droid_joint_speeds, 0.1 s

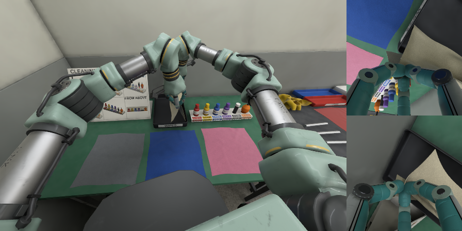R joints 99 30 -86 66 -128 95 22, 710 -226 177, 42 3 -91, -88 25 -40, 0, tips 0 -9 143, 4 5 142, -6 4 142. L joints 96 -8 -74 70 -129 112 88, 505 -173 177, 9 -22 -97, 69 71 -10, 0, tips 0 7 145, 6 -1 143, -9 -6 144. Torso joints 266. Base. Head -17 43. Camera 106 -26 506, 70 -22 -69, -30 -96 0

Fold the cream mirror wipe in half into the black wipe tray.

[-0.06, -0.04, 0.08, -0.44, 0.08, -0.24, -0.29, 0.89, 0.000, 0.000, 0.000, 0.000, 0.000, 0.000, 0.000, 0.000, 0.000, -0.01, -0.26, 0.05, -0.59, 0.00, -0.25, -0.18, 0.99, 0.000, -0.025, -0.015, -0.030, 0.015, -0.025, 0.030, 0.015, -0.025, 0.000, 0.000, 0.000, 0.00, 0.00, 0.00]
